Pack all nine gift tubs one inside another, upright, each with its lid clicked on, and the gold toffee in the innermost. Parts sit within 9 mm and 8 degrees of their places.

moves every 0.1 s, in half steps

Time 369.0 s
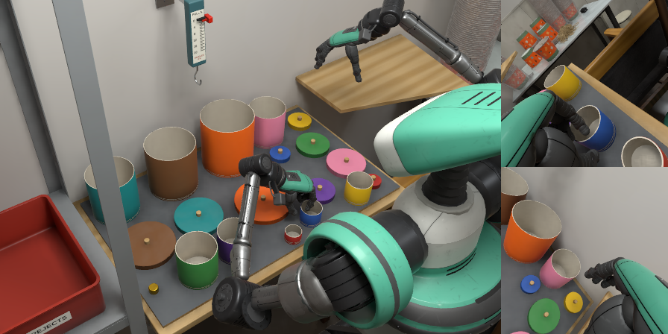C543 R562697554500600500415500553096t515488623i521606624m504606625r487607622l472604602e654692524 L540764492512599504407512466011t515471624i515435626m506457574r490460566l478461559e502745406

L500430500501498502500t500507500i500493500
L500408500501492502500t500507500
L497392497501484502500
L494386494501476502500e486476520
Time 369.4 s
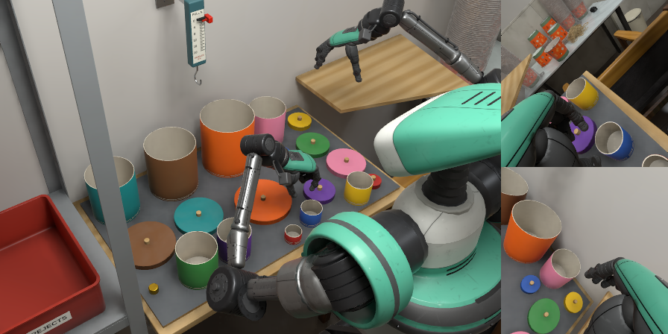C543 R562697554500600500415500553096t515488623i521606624m504606625r487607622l472604602e654692524 L539744492510599506410511459021t515478624i515428626m506457574r490460566l478461559e499740410

L485386488501468502500
L474392482501464502500
L458406472501464504500
L444426462501464504500
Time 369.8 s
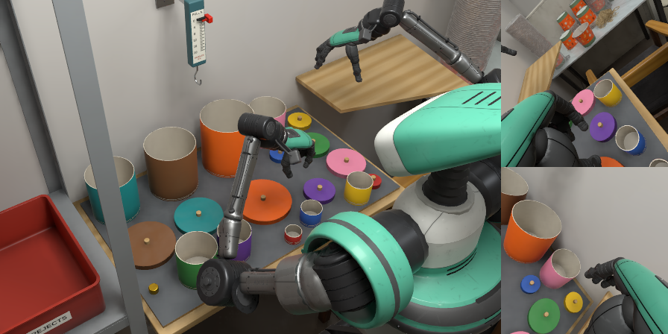C543 R562697554500600500415500553096t515488623i521606624m504606625r487607622l472604602e654692523 L533723487505599509423510437021t515478624i515428626m506457574r490460566l478461559e494734411

L433460456499462504500
L427490449499462504500
L427512449499462504500
L428522451499462504500
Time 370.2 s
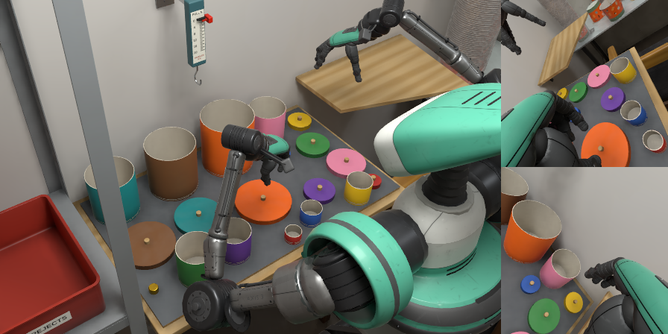C543 R562697554500600500415500553096t515488623i521606624m504606625r487607622l472604602e654692523 L517722477500599510443509418021t515478624i515428626m506457574r490460566l478461559e489733398

L431524454499462504500e497512418
L433524454498462505500e502510423
L433526456498462505500
L433524456498462505500
